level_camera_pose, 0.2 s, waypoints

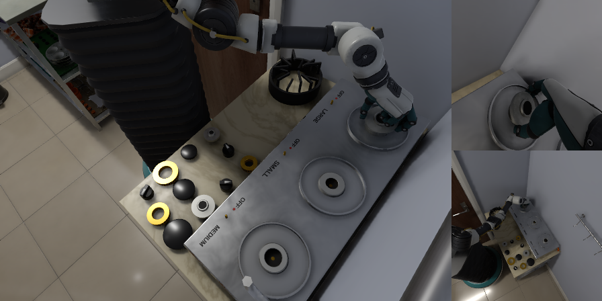R 343 576 429, 2 100 -1, 88 -3 -47, 69, tips 15 5 124, 23 89 125, 6 89 125, -10 43 56, -22 42 51. Base. Camera 683, -8 84 53, 100 9 0
R586644357502600499588497453069t500500500i500500500m500500500r500500500l500500500 B500500500

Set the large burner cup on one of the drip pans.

R586645357502600499588498453051t501515499i499492500m500492500r500499500l501500500
